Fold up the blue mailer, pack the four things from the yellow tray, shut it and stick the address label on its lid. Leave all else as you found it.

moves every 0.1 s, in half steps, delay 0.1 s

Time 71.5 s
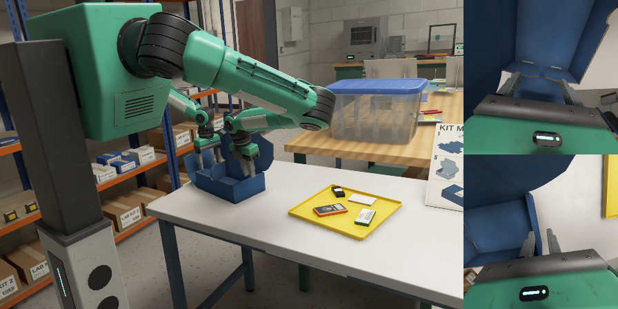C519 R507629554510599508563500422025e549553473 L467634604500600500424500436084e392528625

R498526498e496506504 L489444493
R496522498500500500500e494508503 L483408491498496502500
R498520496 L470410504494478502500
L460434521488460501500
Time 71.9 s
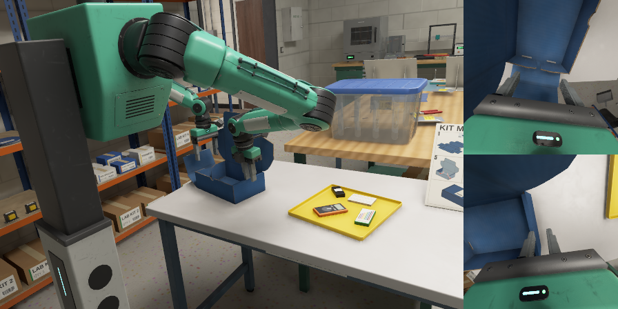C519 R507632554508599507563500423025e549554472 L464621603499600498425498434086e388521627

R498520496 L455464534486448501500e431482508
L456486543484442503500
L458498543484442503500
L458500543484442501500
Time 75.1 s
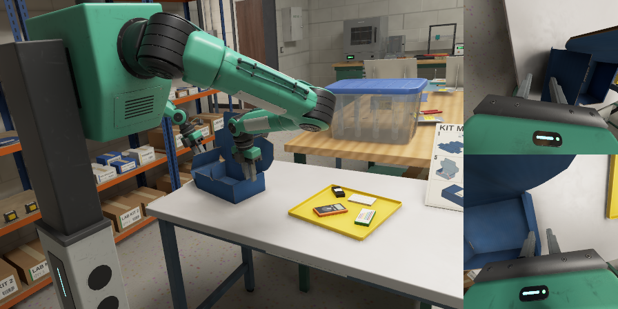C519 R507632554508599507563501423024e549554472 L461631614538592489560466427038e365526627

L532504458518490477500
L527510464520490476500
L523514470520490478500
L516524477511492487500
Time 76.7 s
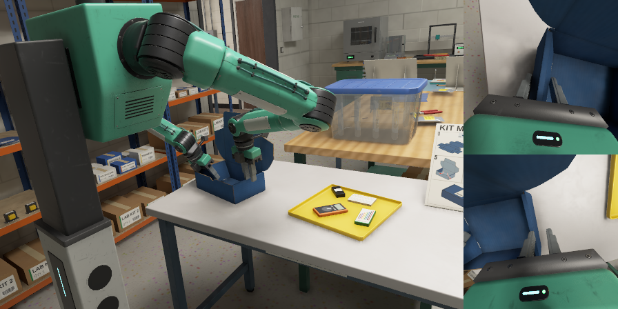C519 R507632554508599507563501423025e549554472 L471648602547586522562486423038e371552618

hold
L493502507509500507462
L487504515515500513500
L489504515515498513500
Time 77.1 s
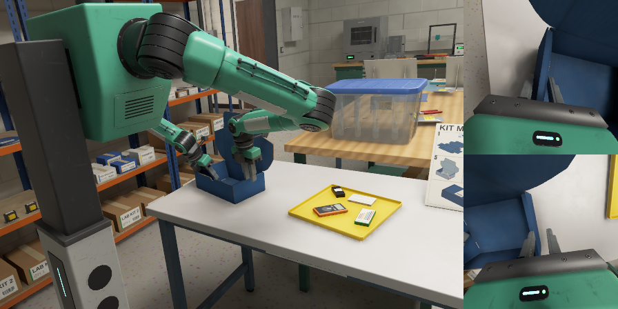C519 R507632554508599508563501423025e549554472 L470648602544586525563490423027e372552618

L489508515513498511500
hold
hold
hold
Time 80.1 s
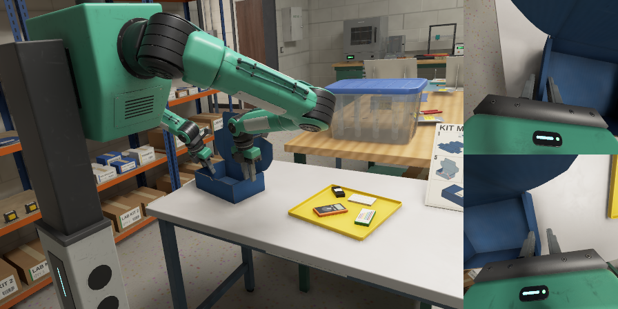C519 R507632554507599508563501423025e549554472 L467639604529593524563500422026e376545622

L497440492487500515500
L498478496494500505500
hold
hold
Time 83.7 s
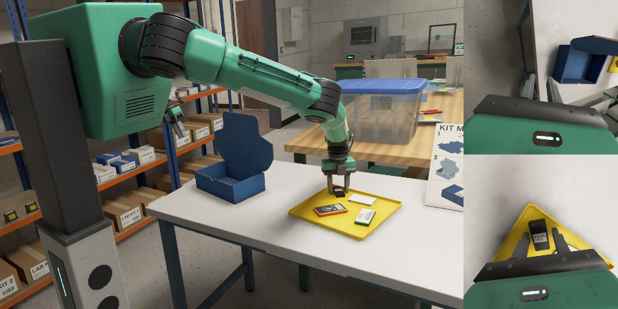C519 R586651546500600500600500498047e552548471 L439606628535593485559466427026e335519621

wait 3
R498498496
R498496496
hold
hold
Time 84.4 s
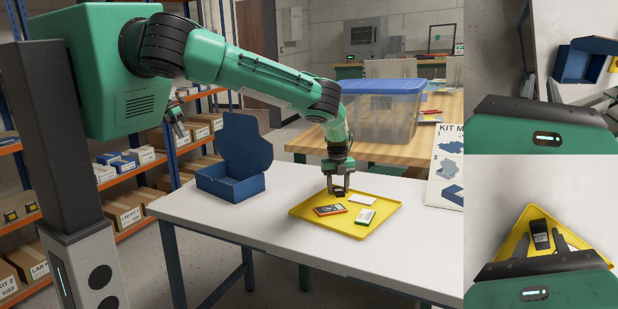C519 R586650545500600500600500498047e553548471 L439606628535593485559466427026e335519621

hold
R498498498500500500460
R498498498500500500460
R498498498500500500460
R500498498500500500490
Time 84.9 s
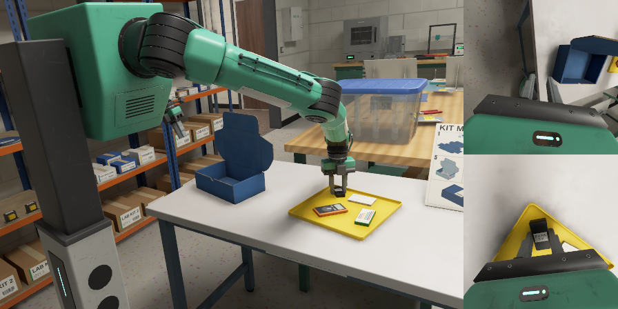C519 R586650545500600500600500498032e553548471 L439606628535593485559466427026e335519621

R500498498500500500490
R498498498500500500490
hold
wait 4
R496454496
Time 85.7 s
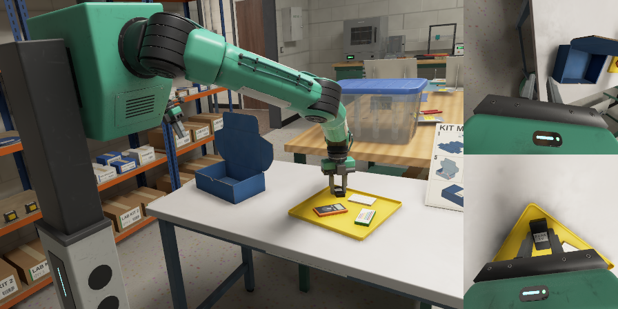C519 R586650545500600500600500498032e553548471 L439606628535593485559466427026e335519621

R485414493500498500500
R450418478500494500500
R405450462500488502500e525466436
R379474458500482502500e517476441
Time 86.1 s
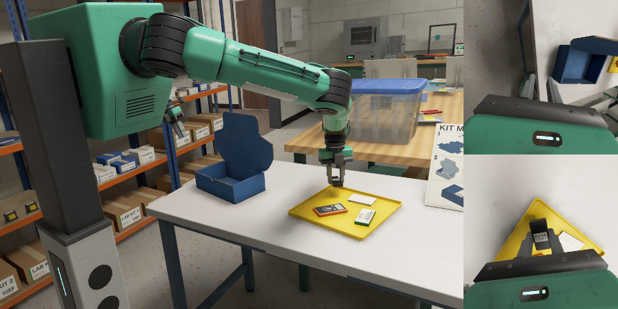C519 R579637543501600500600499501032e559539458 L439606628535593485559466427026e335519621

R369480461500478502500e510486457
R368472473500474502500e506488472
R369458485500472502500e505486490
R374444500498468502500
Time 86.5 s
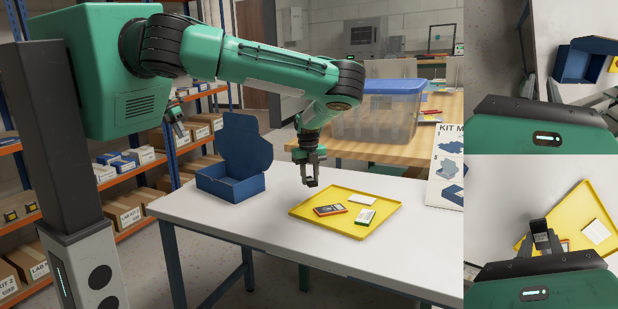C519 R552631536501600500598499518032e561535451 L439606628535593485559466427026e335519621

R377436510498464502500
R380436522500464502500
R379444530500464502500e495492564
R380466542500468500500e487500587
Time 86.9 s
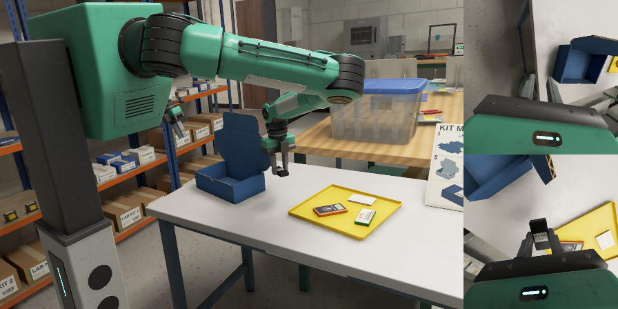C519 R527618539500600500591500542032e561533459 L439606628535593485559466427026e335519622

R385492553500472500500
R394520564500478502500
R404538566500484500500
R412552569500488500500
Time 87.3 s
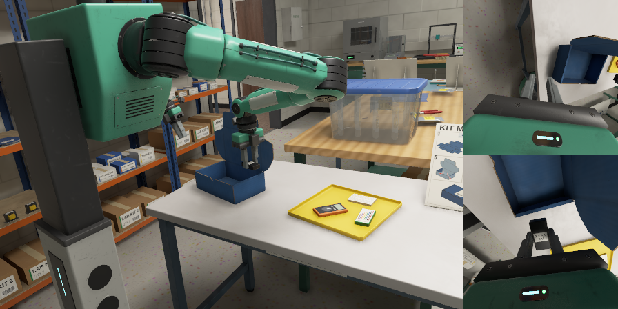C519 R505618549500600500582500558032e556537475 L439606628535593485559466427026e335519622

R420552564502490500500e440540589
R451532538
R483508513
hold
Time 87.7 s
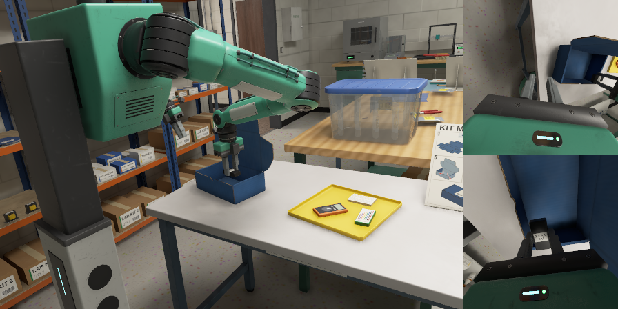C519 R489628562501600500577500563032e545545492 L439606628535593485559466427026e335519621

hold
hold
hold
R502516494
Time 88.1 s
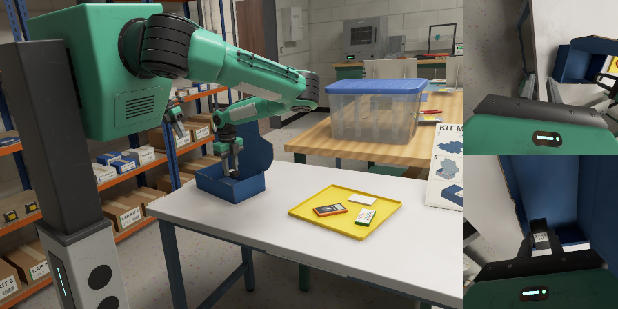C519 R489628562500600500578500563032e545545492 L439606628535593485559466427026e335519621

R505534490498500500500
R505554490
R502564496
R500570496
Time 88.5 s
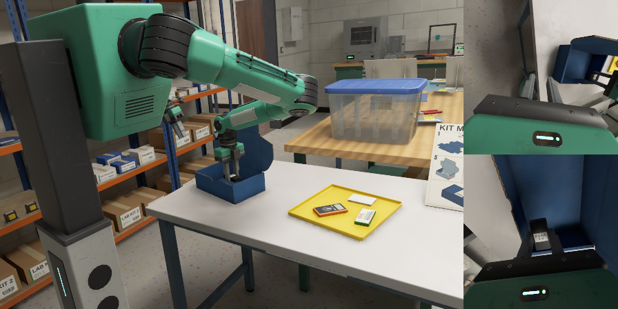C519 R490634561500600499577500563032e544548492 L439606628535593485559466427026e335519621

R500566498
R500550496
R500528496
R500510498
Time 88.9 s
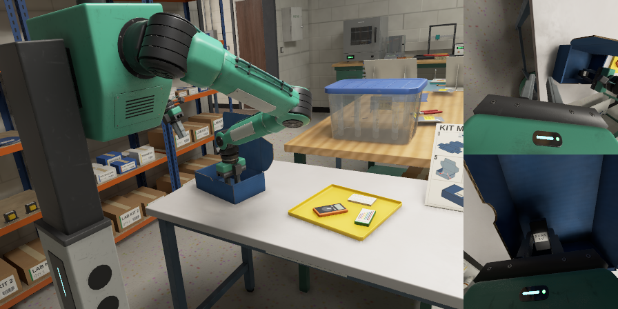C519 R490649561500600499578500563032e539556491 L439606628535593485559466427026e335519622

hold
hold
R500498498500500500510
R500498498500500500509e500494506
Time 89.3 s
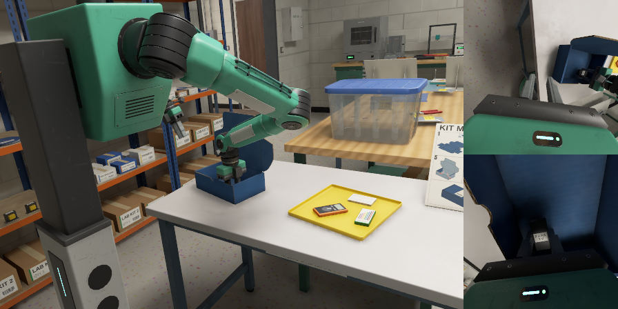C519 R490650561500600499578500563034e539556491 L439606628535593485559466427026e335519621

hold
hold
hold
hold
R500450498
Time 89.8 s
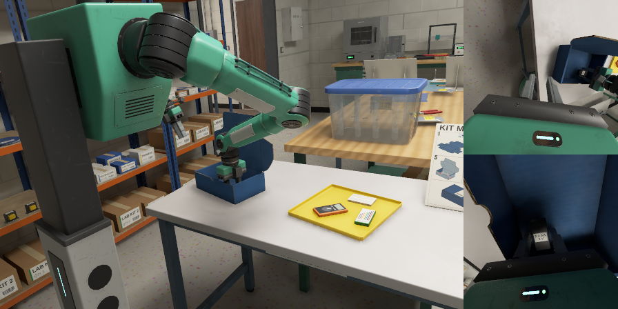C519 R490650561500600499578500563041e539556492 L439606628535593485559466427026e335519621

R502400496500502500500
R521380486500512500500
R541390471500522500500e551442462
R568402455500536500500e557442438
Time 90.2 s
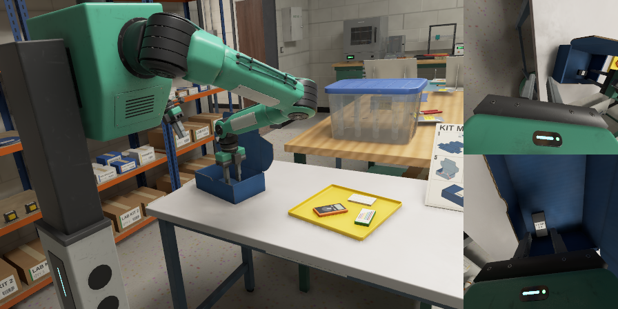C519 R491634560500600499580500560041e545548490 L439606628535593485559466427026e335519622

R587416443500550500500e555450418
R600438434500568500500e548464400
R604458432500582500500e539476395
R600484434500588502500e526490400
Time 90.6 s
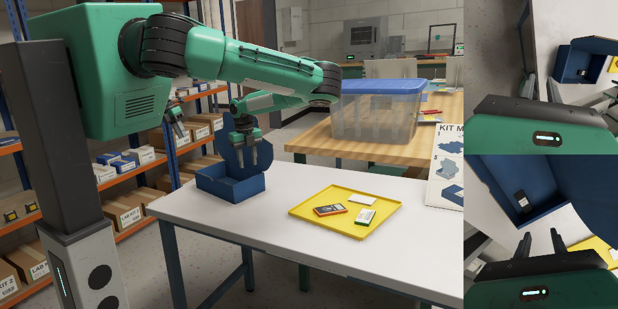C519 R511615548500600500598500521041e558537467 L439606628535593485559466427026e335519622

R591504439500590500500e515498411
R587518445498592500500e508502422
R583524447500592500500
R585530443500594500500
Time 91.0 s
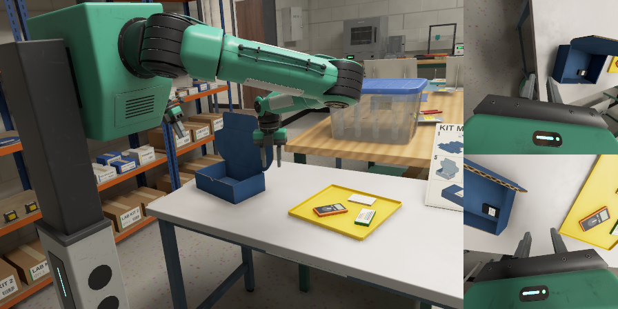C519 R529616538500600500593500463041e561536453 L439606628535593485559466427026e335519621

R591528441500592498500
R602522434500586498500
R610514429500574498500e499484436
R617508425500562500500
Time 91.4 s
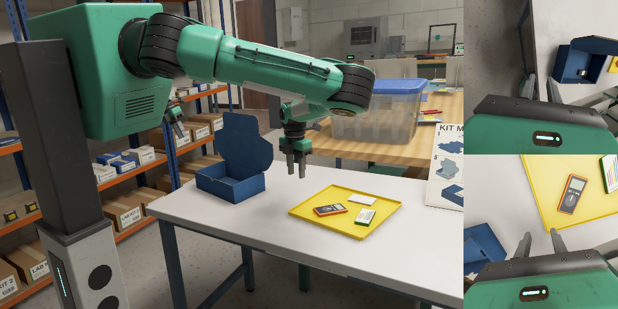C519 R549622525500600499549500413041e560537437 L439606628535593485559466427026e335519621

R608500433500546500500
R566498455500526498500
R524498482
hold
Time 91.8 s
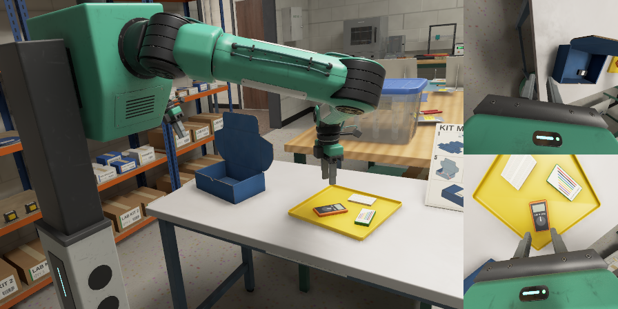C519 R570623512500600499516499401041e560534425 L440606628535593485559466427026e335519621

hold
hold
hold
R498532500500500500531
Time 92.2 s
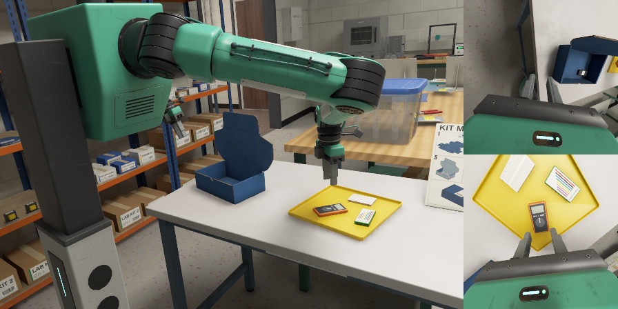C519 R570623512500600499516499401041e559534425 L439606628535593485559466427026e335519622

R496566502
R496582502
R498578502e494532530
R498574500
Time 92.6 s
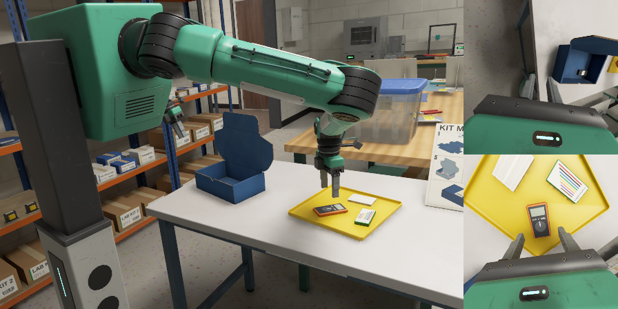C519 R570635512500600499516499401072e558539429 L439606628535593485559466427026e335519621

R498566498
R498546498
R498526498
hold
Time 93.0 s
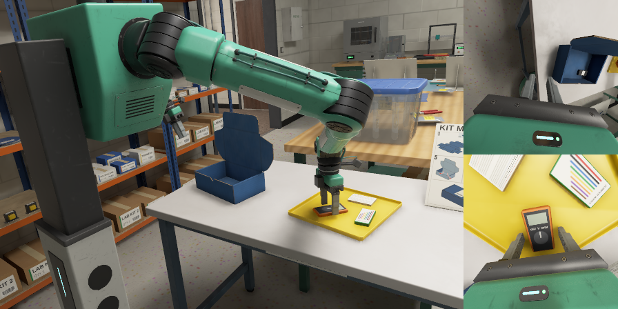C519 R570649512500600499516499401072e557545433 L439606628535593485559466427026e335519622

R498502498
hold
hold
R500498500500500500460
R500498500500500500460
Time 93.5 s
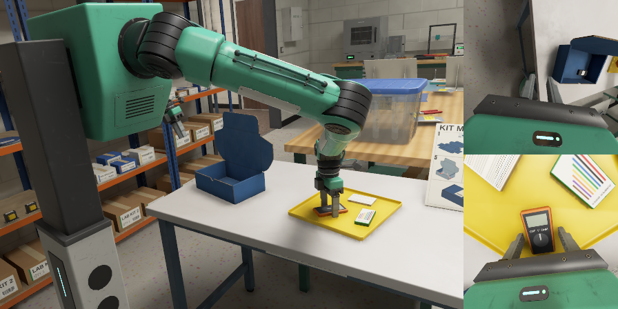C519 R569650512500600499516499401072e556546434 L439606628535593485559466427026e335519621

R498498500500500500460
R498498498500500500490
R498498498502500500490
R500498498502500500490
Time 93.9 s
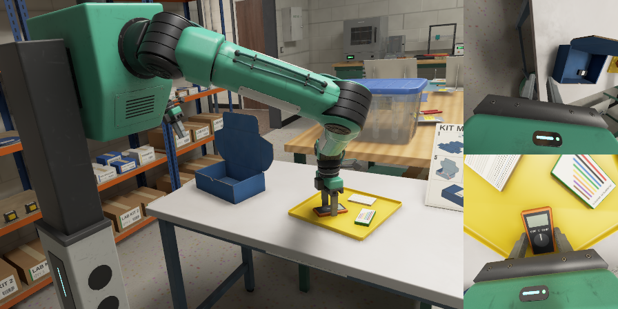C519 R569650513500600499516499401055e556546434 L439606628535593485559466427026e335519622

hold
hold
R498498498
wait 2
R496456500
R486416503
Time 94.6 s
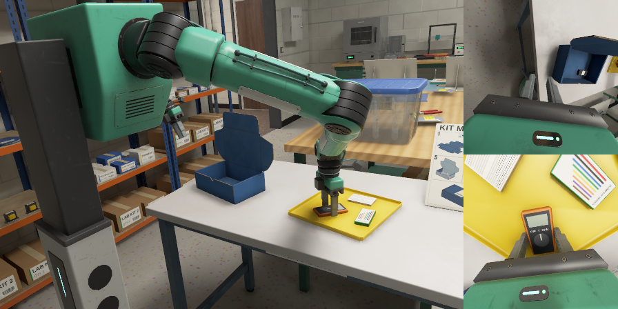C519 R569650512500600500516500401055e557545432 L439606628535593485559466427026e335519621

R451418512500498500500e511466489
R412450523500494500500
R387474531498490500500
R377488534498488502500
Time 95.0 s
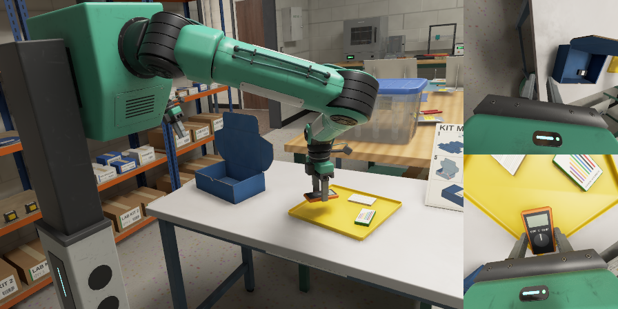C519 R557635516501600500518500402055e558541432 L439606628535593485559466427026e335519621

R376488542500486502500e498522550
R382478548502486500500e497520560
R385466557500484500500e496520572
R393458559500482502500e493518580
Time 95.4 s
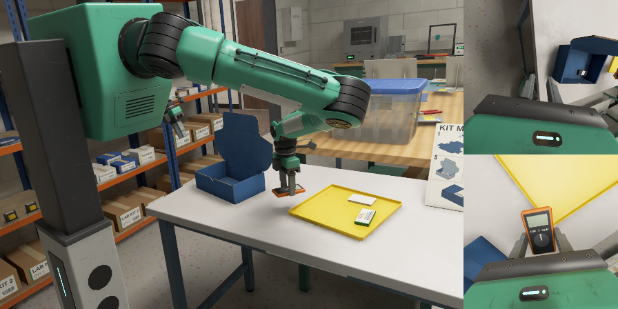C519 R534633524500600500527500404055e558545440 L439606628535593485559466427026e335519622

R400450566500478502500e491512590
R408446571500478500500e488508597
R407446577500478500500e481506607
R413452581500478500500e475504610
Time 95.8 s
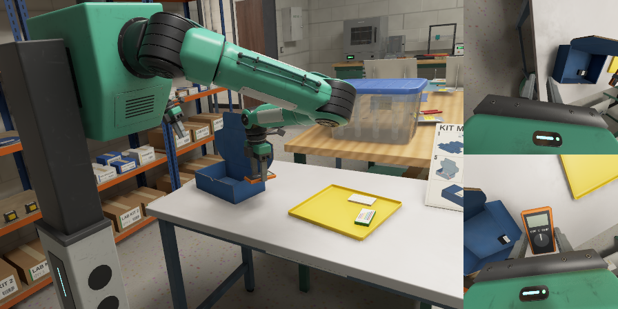C519 R512623538500600499541499409055e556547458 L439606628535593485559466427026e335519622

R417464587500480500500e465504613
R420478592500482500500e455508613
R428496596502484500500e445510610
R438514597502488500500e439510601
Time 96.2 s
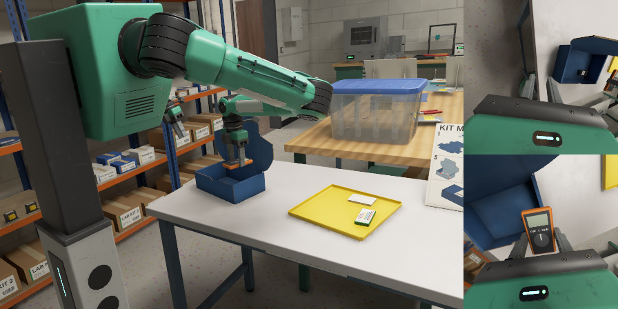C519 R494615557500600499555499416055e548549482 L439606628535593485559466427026e335519622

R446530598502492500500
R452542598502492500500
R454548599502494500500
R460544591502494500500
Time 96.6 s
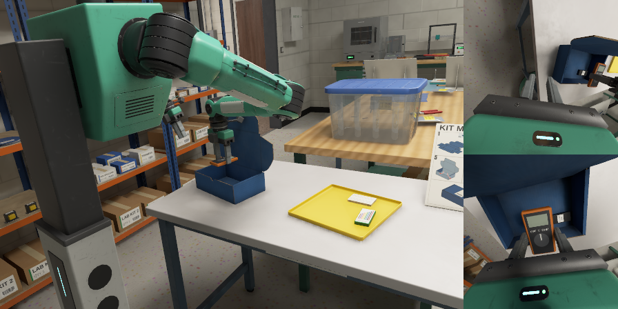C519 R480623582500600498561499421055e529553507 L439606628535593485559466427026e335519622

R475528556
hold
hold
hold
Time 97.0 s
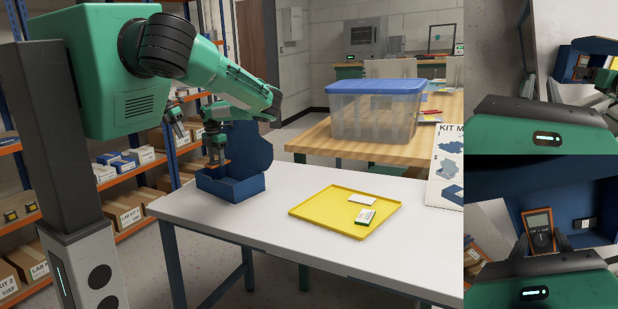C519 R475628592500600499563499422055e522554513 L439606628535593485559466427026e335519622

hold
hold
R494516498
R492534495e484512505
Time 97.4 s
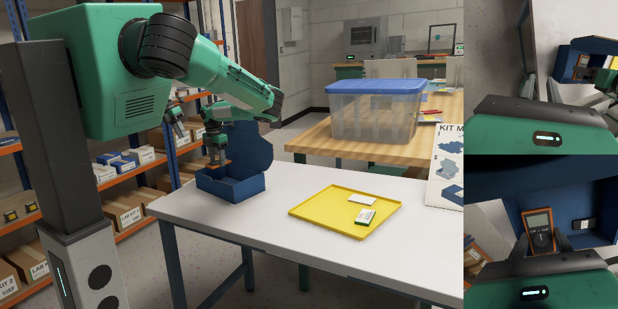C519 R476628592500600499563500422055e522555512 L439606628535593485559466427026e335519621

R494552496e480518504
R500562498e474524502
R500570496e470530500
R500566496e470526502
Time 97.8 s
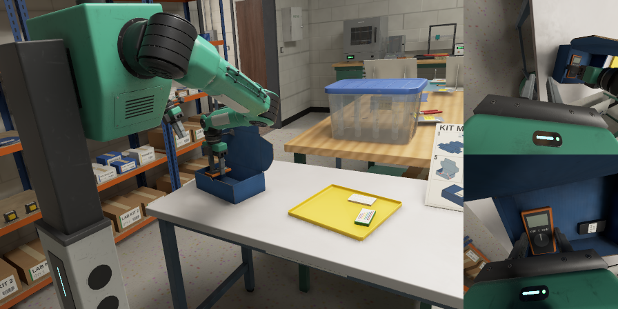C519 R474638592500600499563499422055e518559513 L439606628535593485559466427026e335519622

R500550496
R500528498
hold
R500502496
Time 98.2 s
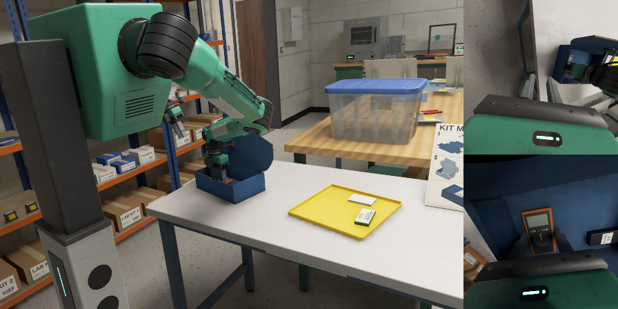C519 R474650592500600499563499422055e514563513 L439606628535593485559466427026e335519622

hold
hold
R500498498500498500510
R500498498500498500509
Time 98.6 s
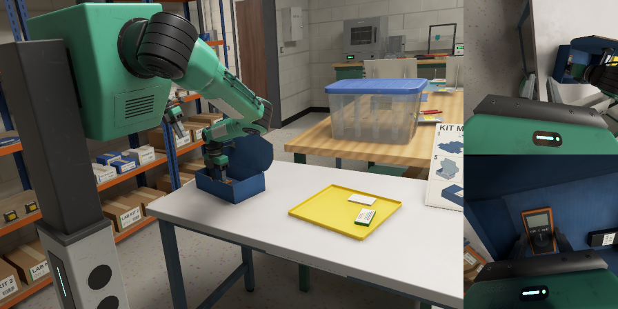C519 R474650592500600499563499422057e513563512 L439606628535593485559466427026e335519622

hold
hold
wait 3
R500452498
R502406494
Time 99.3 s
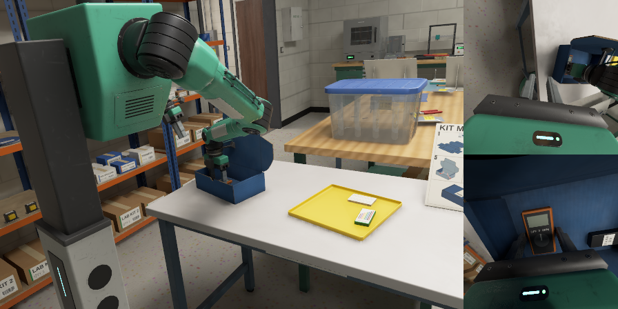C519 R474647592500600499563499423064e515562512 L439606628535593485559466427026e335519622

R512388477e559456489
R524398454e571456472
R540418425500498500500e583464447
R554438402500496500500e586474425
